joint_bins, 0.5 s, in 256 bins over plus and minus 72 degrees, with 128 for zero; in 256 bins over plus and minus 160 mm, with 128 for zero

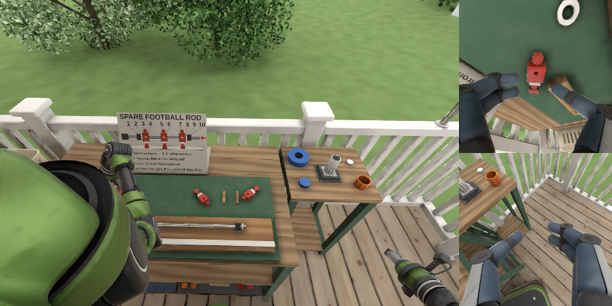R joints 28 -11 132 47 -85 75, 499 -330 185, 67 -22 -71, -30 -95 0, 39, tips 0 -29 146, 12 28 147, -12 28 147. L joints 57 23 79 -43 -99 -75, 316 733 58, 7 25 -97, -96 26 0, 46, tips 0 32 129, 12 -31 131, -12 -31 130. Torso joints 630. Base. Head 29 47. Camera 101 39 837, 60 33 -73, 48 -88 0

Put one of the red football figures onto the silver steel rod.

128 128 128 128 128 128 81 128 128 128 128 128 128 128 128 128 128 128 120 129 133 133 92 128 128 128 128 128 128 128 128 128 128 128 128 128 128 128
